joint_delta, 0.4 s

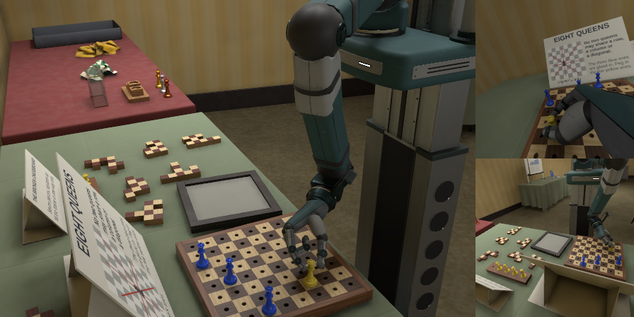R joints -36 91 118 -91 67, 368 271 74, 16 80 -57, 98 -20 0, 10, tips 15 30 124, 16 65 125, 7 45 66. Torso joints 820. Base. Camera 772 936 686, -32 -84 -44, -93 38 -3

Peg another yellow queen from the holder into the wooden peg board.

R512488523489499502t500498500i499502500m500499507 B500500500
